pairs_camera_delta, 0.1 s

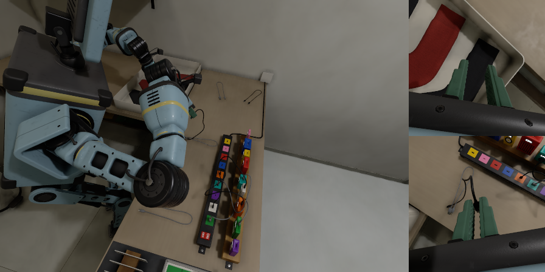R -45 -86 712, 37 43 82, 47 68 -56, 9. L -247 -308 1064, 35 58 73, 26 69 -68, 26. Base. Camera 767, 9 -67 -73

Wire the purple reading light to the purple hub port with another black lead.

R: position x=+2 y=-11 z=-15 rotation rx=+3.4 ry=-4.1 rz=-10.1 grip=-9 | L: position x=+12 y=+19 z=-16 rotation rx=-1.7 ry=+12.9 rz=-2.5 | base forward=+0 left=+0 turn_left=+0.0
